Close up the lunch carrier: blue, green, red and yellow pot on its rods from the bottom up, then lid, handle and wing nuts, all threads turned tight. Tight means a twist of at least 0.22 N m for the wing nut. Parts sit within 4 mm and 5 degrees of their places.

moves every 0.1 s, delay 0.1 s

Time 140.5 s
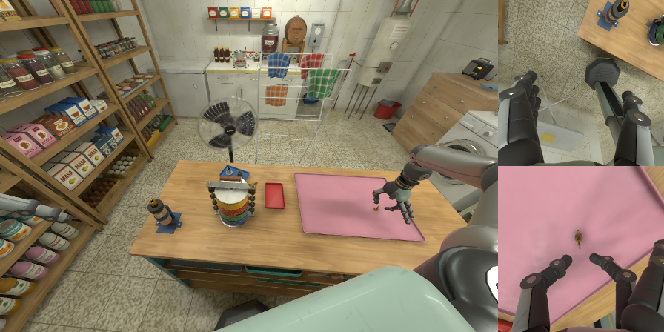C545 R657669356500600500564500423027t500477645i523603629m500521647r477602629e628559296 L388576286500600499596500526126t500576645i523426647m500426647r477426647e380491212 E484545

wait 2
R500505500
R501513501500499500500
R501518500
R501520500500499500500
R500518500
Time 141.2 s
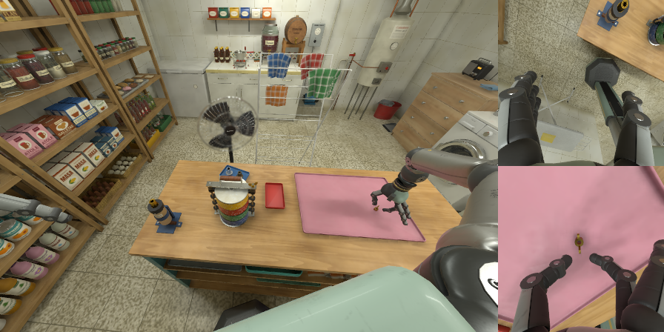C545 R657674356500600500565500424027t500477645i523603629m500521647r477602629e626562299 L388576286500600499596500526126t500576645i523426647m500426647r477426647e380491212 E484545

R499514499
R499506499
hold
R499498499501500500500
hold
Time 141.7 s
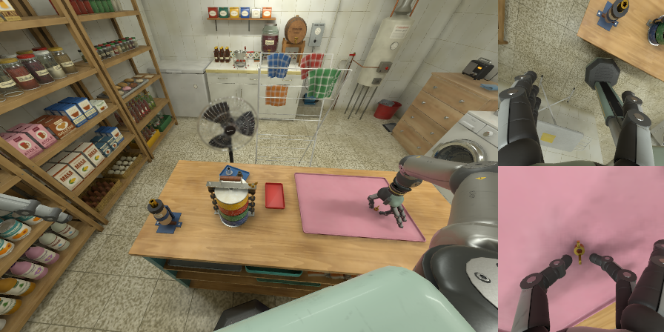C545 R657681356500600500565500424027t500477645i523603629m500521647r477602629e623566302 L388576286500600499596500526126t500576645i523426647m500426647r477426647e380491212 E484545

hold
R500499499
hold
Rt500503500m500497500
Rt500504500m500495500
Rt500504500
Rt500504500m500495500
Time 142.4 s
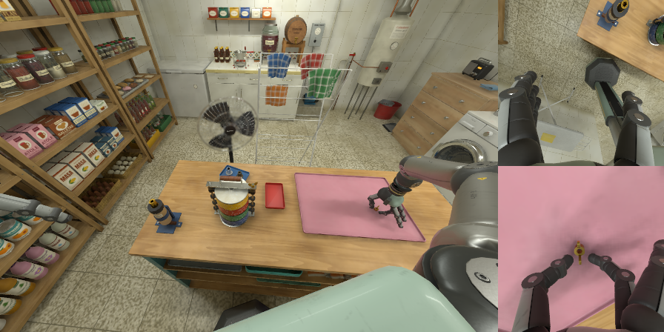C545 R657681356500600500565500424021t500479645i523603629m500518647r477602629e623566301 L388576286500600499596500526126t500576645i523426647m500426647r477426647e380491212 E484545

Rt500504500m500495500
Rt500504500m500495500
Rt500504500m500495500
Rt500504500m500495500
Rt500504500m500495500
